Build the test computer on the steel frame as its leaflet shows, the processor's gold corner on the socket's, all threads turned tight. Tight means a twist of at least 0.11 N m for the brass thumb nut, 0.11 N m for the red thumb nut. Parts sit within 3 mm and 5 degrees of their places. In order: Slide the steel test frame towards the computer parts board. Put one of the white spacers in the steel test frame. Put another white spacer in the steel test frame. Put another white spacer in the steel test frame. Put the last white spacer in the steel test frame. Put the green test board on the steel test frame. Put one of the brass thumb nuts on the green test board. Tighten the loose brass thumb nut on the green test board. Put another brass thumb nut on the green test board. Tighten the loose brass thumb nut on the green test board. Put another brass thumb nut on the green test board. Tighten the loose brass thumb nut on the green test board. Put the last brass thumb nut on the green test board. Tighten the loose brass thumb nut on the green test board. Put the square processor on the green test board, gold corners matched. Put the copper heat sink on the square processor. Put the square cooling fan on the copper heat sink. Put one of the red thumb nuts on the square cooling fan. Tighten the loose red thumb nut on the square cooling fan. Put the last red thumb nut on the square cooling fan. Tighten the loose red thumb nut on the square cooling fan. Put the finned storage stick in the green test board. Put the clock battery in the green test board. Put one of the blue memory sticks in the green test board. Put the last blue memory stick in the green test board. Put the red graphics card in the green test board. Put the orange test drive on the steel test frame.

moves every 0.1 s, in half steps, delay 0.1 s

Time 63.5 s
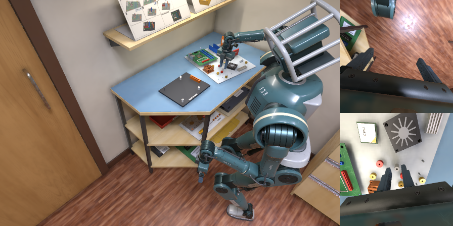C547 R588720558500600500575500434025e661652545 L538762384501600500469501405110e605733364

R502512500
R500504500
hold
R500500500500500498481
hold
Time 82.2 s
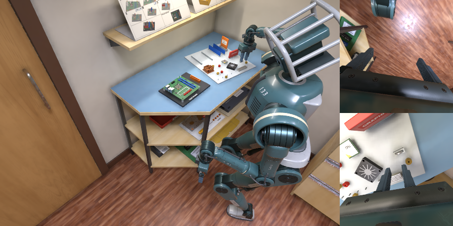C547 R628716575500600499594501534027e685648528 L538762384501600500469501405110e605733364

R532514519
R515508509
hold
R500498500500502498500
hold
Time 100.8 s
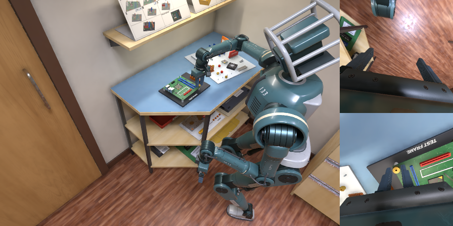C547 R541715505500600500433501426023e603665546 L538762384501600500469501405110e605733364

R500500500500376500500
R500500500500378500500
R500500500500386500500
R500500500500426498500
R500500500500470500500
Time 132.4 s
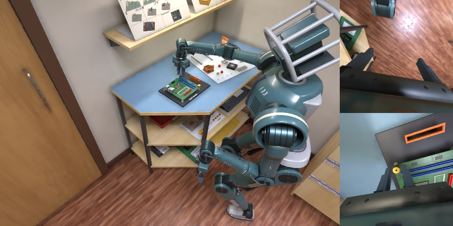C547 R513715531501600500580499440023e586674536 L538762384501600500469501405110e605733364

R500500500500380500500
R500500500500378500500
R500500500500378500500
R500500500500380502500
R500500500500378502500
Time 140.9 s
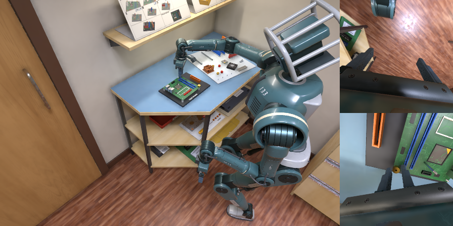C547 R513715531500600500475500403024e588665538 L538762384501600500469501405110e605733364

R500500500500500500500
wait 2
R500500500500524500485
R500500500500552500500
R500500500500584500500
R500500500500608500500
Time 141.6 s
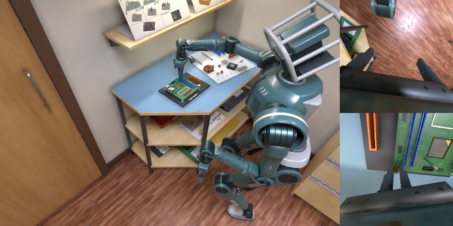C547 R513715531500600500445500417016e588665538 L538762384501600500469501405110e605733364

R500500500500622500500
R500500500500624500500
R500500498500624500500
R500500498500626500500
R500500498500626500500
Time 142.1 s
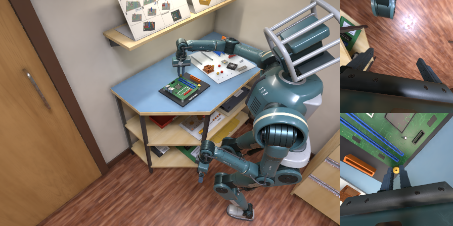C547 R513715532500600500401500511015e588667538 L538762384501600500469500405110e605733364

R500500500500624500500
R500500500500622500500
R500500500500624500500
R498500500500626500500
R498500500500626500500
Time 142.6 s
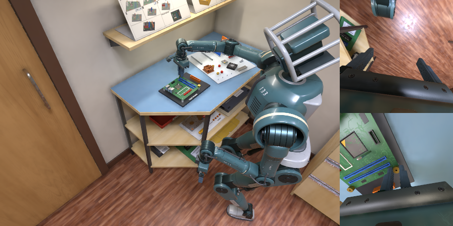C547 R513715531501600500466500594015e587668538 L538762384501600500469501405110e605733364

R498500500500624502500
R498500500500624502500
R498500500500626502500
R498500500500626500500
R498500500500626500500
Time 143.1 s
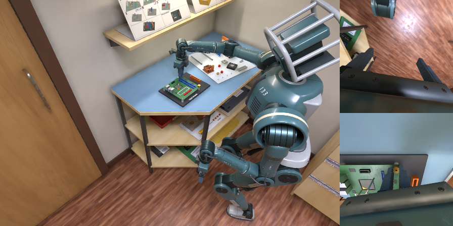C547 R513715531501600500569499572015e587670537 L538762384501600500469501405110e605733364

R498500500500624502500
R500500500500624502500e498516496
R500500500500624500500
R500500500500624500500
R500500500500624500500
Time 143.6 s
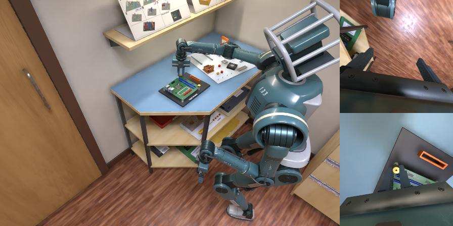C547 R513715531501600500595500470015e587674536 L538762384501600500469501405110e605733364

R500500500500618500500
R500500500500604500500
R500500500500564500500
R500500500500524500500
hold
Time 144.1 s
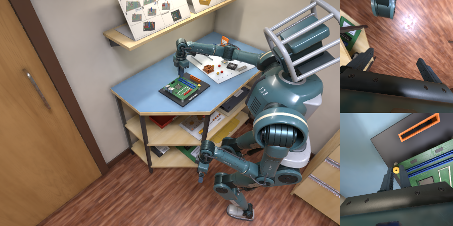C547 R513715531501600500552500415015e586675535 L538762384501600500469501405110e605733364

hold
R500500500500472500510
R500500500500442500508
R500500500500414500500
R500500500500396500500
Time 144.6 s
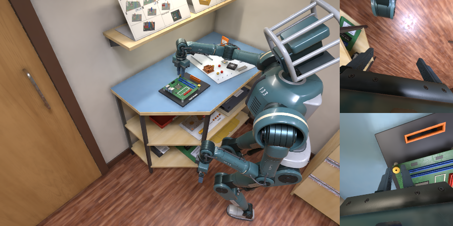C547 R513715531501600500579499439023e586674535 L538762384501600500469501405110e605733364

R500500500500388500500
R500500502500386500500
R500500502500386500500
R500500500500386500500
R500500500500386500500
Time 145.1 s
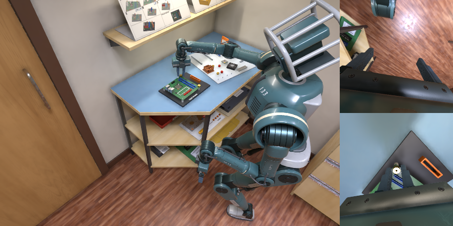C547 R513715532501600500594499534023e587672537 L538762384501600500469501405110e605733364

R500498498500386500500
R500500500500386500500
R500500500500386500500
R500500500500386500500
R500500500500386500500
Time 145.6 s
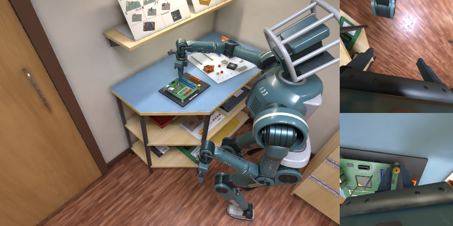C547 R513715531501600500520500598023e587670537 L538762384501600500469501405110e605733364

R500500500500384500500
R500500500500384500500
R500500500500386500500
R500500500500386500500
R500500500500386500500
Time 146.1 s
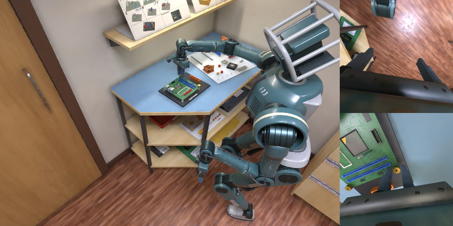C547 R513715531500600500434500575023e587668538 L538762384501600500469501405110e605733364

R500500500500386500500
R500500500500386500500
R500498500500386500500
R500500500500386500500
R500500500500386500500
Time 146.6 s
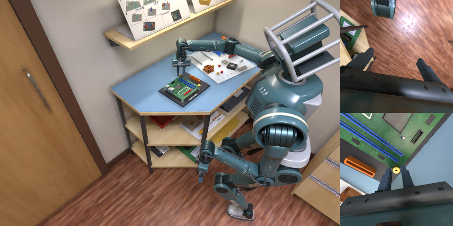C547 R513715531500600500404500473023e588666538 L538762384501600500469501405110e605733364

R500500500500386500500
R500500500500394500500
R500500500500430500500
hold
hold
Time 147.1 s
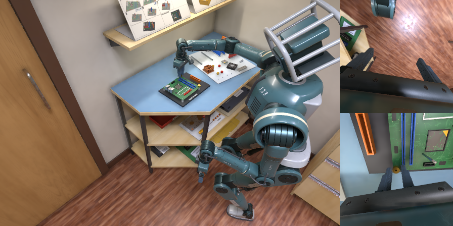C547 R513715531500600500445500416023e588665538 L538762384501600500469501405110e605733364

R500500500502500500500
hold
hold
R500500500500524500485
R500500500498550500500
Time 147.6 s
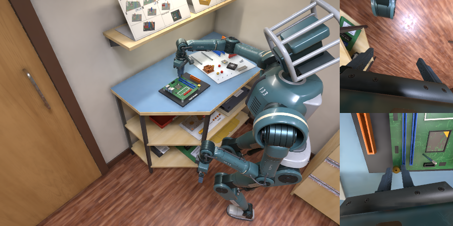C547 R513715531500600500445500417022e588665538 L538762384501600500469501405110e605733364

R500500500498584500500
R500500500500608500500
R500500500500622500500
R500500500500624500500
R500500500498626500500
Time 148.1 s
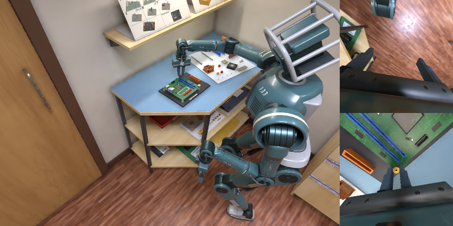C547 R513715532500600500401500488016e588666538 L538762384501600500469501405110e605733364

R500500500498626500500
R500500500500626500500
R500500500500624500500
R500500500500624500500
R500500500500618500500
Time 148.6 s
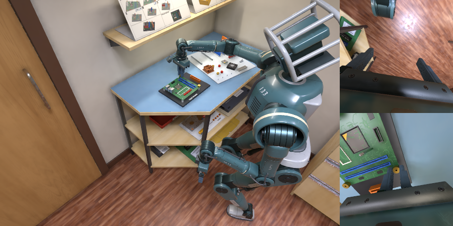C547 R513715531500600500455500589016e588668538 L538762384501600500469501405110e605733364

R500500500500592500500
R498500500500562500500
R498500500500546500500
R500500500500542500500
R500500500500540500500
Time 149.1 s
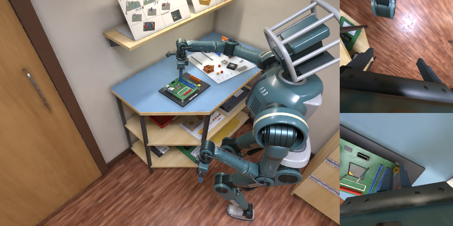C547 R513715531501600500510500600016e587669537 L538762384501600500469501405110e605733364

R500500500500546500500
R500500500500574500500
R498500500500600500500
R500500500500594500500
R500500500500574500500
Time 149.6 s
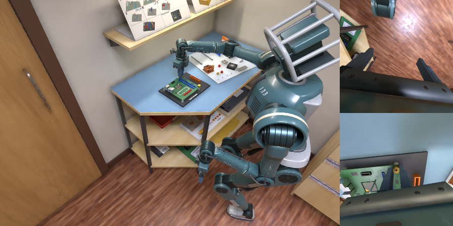C547 R513715531501600500571500570016e587670537 L538762384501600500469501405110e605733364

R500500500500562500500e500512496
R500500500500560500500
R500500500500558500500
R500500500500558500500
R500500500500558500500
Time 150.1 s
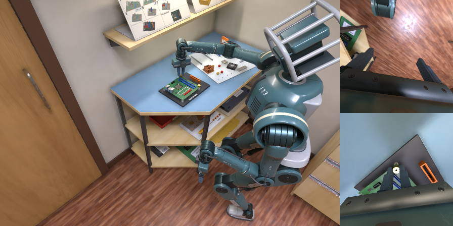C547 R513715531501600500597499524016e587672536 L538762384501600500469501405110e605733364

R500500500500558500500
R500500500500544500500
R500500500500530500500
R500500500500520500500
R500500500500518500500
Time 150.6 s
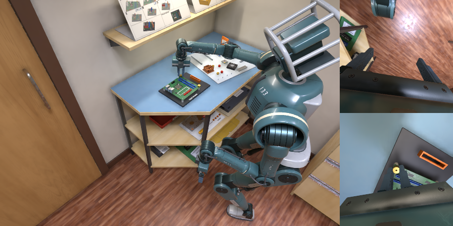C547 R513715531501600500599499488016e587673536 L538762384501600500469501405110e605733364

R500500500500518500500
R500500500500522500500
R500500500500536500500
R500500500500548500500
R500500500500496500500
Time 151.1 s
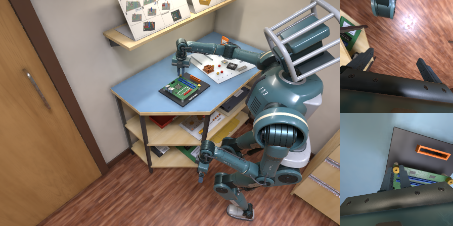C547 R513715531500600500593500463015e587674536 L538762384501600500469501405110e605733364

hold
hold
hold
hold
R500500500500498500510
R500500500500498500508
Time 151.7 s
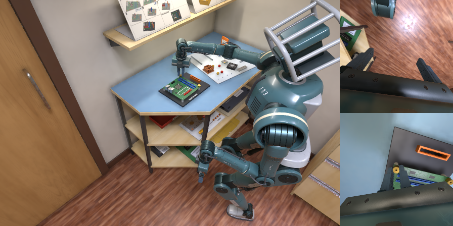C547 R513715531500600500596500472015e587673536 L538762384501600500469501405110e605733364

hold
hold
R500498500
R500484500
R502466502
R517452509500492500500
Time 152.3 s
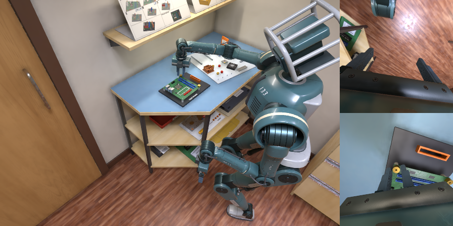C547 R513713531500600500596500473023e587672536 L538762384501600500469501405110e605733364

R534450519500478500504
R551460532500454500500
R566478542500432500500e566482540
R575496547500420500500
R577504549500414500500
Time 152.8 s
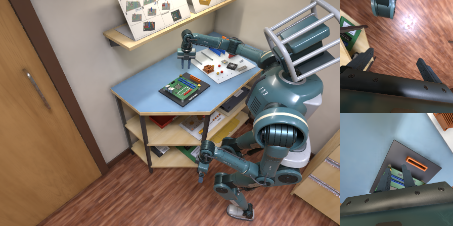C547 R525704539500600500599500510027e600668544 L538762384501600500469501405110e605733364

R577510547500412498500
R577512547500412498500
R579512549500414500500
R579512549500414500500
R577512547500412500500
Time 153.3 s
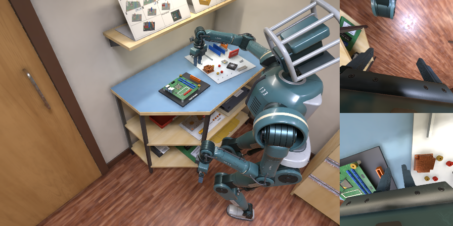C547 R545706551500600500564500577027e621666550 L538762384501600500469501405110e605733364

R577512547500412498500
R575514547500414498500
R572518546500416500500
R564524540500422500500
R555528535500432500500
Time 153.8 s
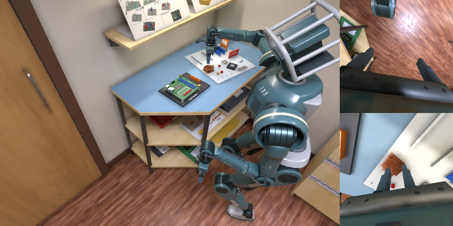C547 R564710563500600500493500600027e640661551 L538762384501600500469501405110e605733364

R538534523500456500500
R524536516
R511526507
R504512504
hold
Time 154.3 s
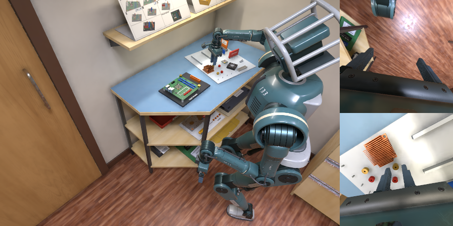C547 R572718568500600500468500595027e645659550 L538762384501600500469501405110e605733364

hold
R500510498500500498500
R502520496
R502522496
R500516498
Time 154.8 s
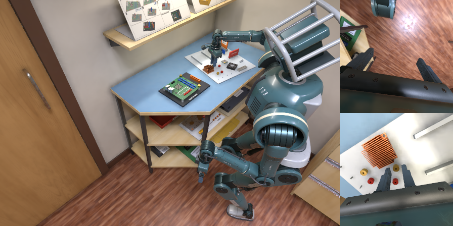C547 R572721567501600500468501595027e645660550 L538762384501600500469501405110e605733364

R500508500
R500504500
hold
R500500500500500500481
hold
hold
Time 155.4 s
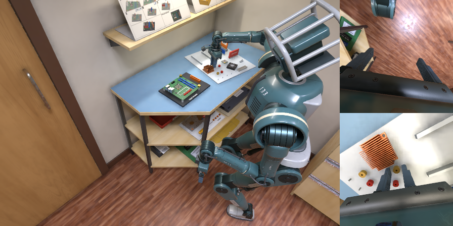C547 R572722567501600500468501595022e644660550 L538762384501600500469501405110e605733364

hold
hold
hold
R500480500
R498460498
R493438489500498500500
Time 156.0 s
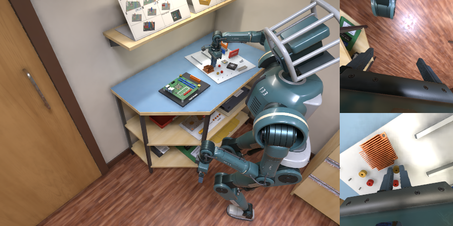C547 R572721567501600500468501595016e645660550 L538762384501600500469500405110e605733364

R484432475500490500500
R470442453500462500500
R458462432500432500500
R449482420500416500500
R446494416498414500500e442518503
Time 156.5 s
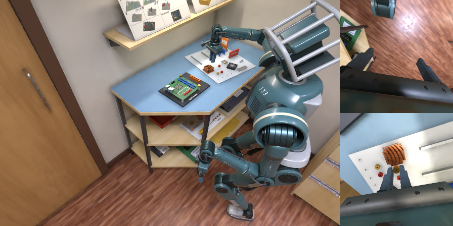C547 R565706556501600500438500579016e638661551 L538762384501600500469500405110e605733364

R446500416498414498500e440516501
R446502416500414500500e434516498
R446504414500412500500e433516496
R446504416498414500500e431518492
R446502416498414500500
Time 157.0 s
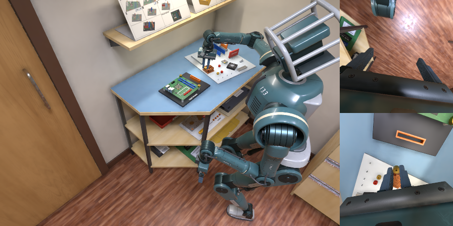C547 R551706534501600500401501512016e621666550 L538762384501600500469500405110e605733364

R446502414498414500500
R446502414500414500500
R444504417500412502500
R446504416500412502500e423502471
R446502414498412500500e425490469
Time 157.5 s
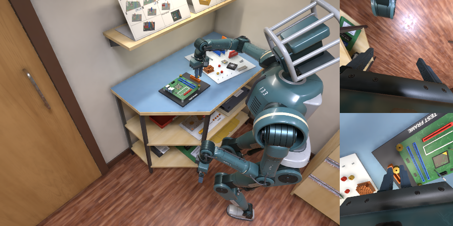C547 R538707515501600500417501445016e604669546 L538762384501600500469500405110e605733364

R446502416500414500500e424488463
R446502416500414500500e424490457
R446504416500414502500e425496451
R448504418498416502500
R453504428498424500500
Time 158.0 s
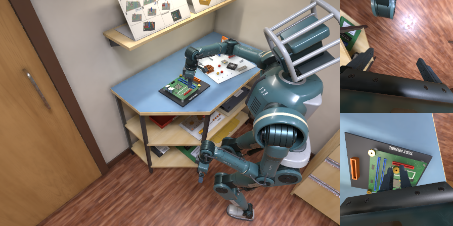C547 R523708491501600500487500401016e581667533 L538762384501600500469500405110e605733364

R460506439500436500500
R470510453500456502500
R477512464500474502500
R488508481
R495502492500496500500
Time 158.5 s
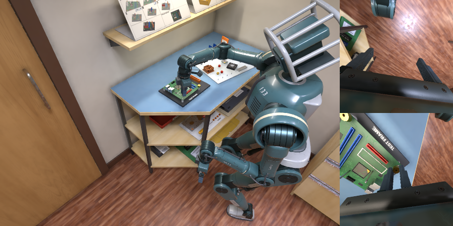C547 R514710477500600500530500405016e572667524 L538762384501600500469500405110e605733364

hold
hold
R502504502
R502508504
R500514502
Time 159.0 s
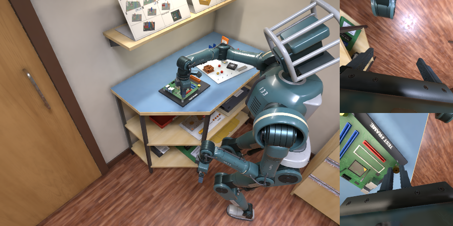C547 R514710477500600500531500405016e572667524 L538762384501600500469501405110e605733364

R500516500
R500518500
R500516502500504500500
R500510502500524500500
R500504500502550500500
